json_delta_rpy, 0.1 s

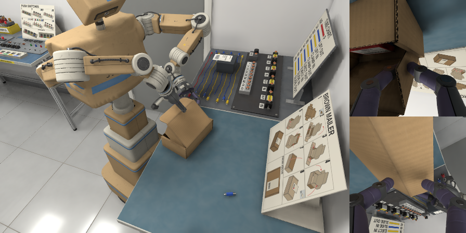R 438 -4 1023, 1 47 -88, -95 29 14, 42, tips 0 -29 146, 0 29 147. L 463 91 943, 80 -31 -51, 36 93 0, 0, tips 0 6 145, 0 -8 147. Base. Camera 897 -559 1643, -48 54 -69, 79 60 -8

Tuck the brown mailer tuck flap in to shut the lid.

{"right": {"position": {"x": -0.6, "y": -0.5, "z": -2.6}}, "left": {"position": {"x": 0.0, "y": -0.4, "z": 0.0}}}
